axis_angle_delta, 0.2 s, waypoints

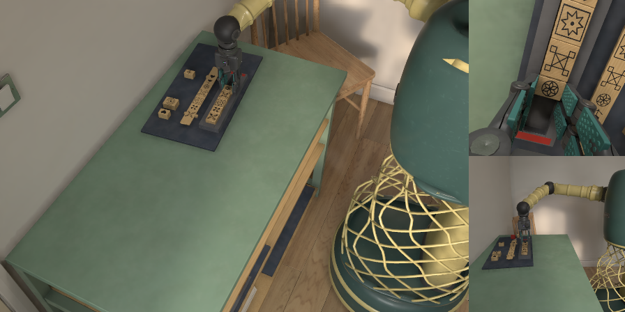R 754 -61 49, 0 0 -100, 100 0 0, 34. Camera 231 1181 1272, 25 -59 -77, -94 -35 -3

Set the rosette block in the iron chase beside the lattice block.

position: 0.0 0.1 -0.1; rotation: 0.84 -0.51 0.21 0.1; gripper: 2.4
